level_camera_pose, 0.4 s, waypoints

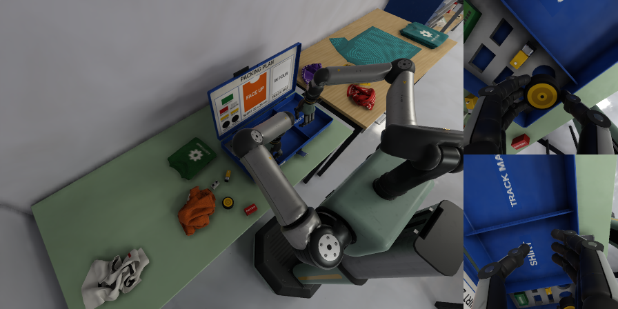R 419 903 791, 1 100 -1, 53 -1 -85, 34, tips 0 -27 145, 23 25 147, 0 25 147, -23 25 147. L 220 952 577, -1 100 0, 99 1 -14, 55, tips 0 39 145, 23 -25 147, 0 -33 147, -23 -25 147. Base. Camera 1053, 2 85 52, 100 -3 0
R605726448501600499553499415034t500500500i500500500m500500500r500500500 L555738394499600500599501486055t500500500i500500500m500500500r500500500 B500500500

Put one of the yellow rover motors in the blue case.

Rm500499500r500499500 L556741394499600500599501486040t500487498i500508498m500506499r500508498
